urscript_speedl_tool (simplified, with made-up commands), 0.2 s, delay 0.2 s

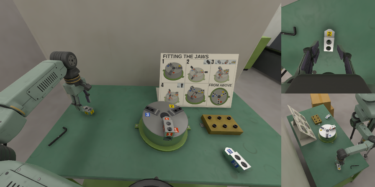R -309 410 420, 1 100 -1, 31 1 95, 56. Base. Camera 485, 0 63 78, 100 0 0

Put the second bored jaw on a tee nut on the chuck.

speedl(in_tool([0.000, 0.000, 0.000, 0.00, 0.00, 0.00]), a=5)
rq_move(136)
set_base([0.000, 0.000, 0.00])
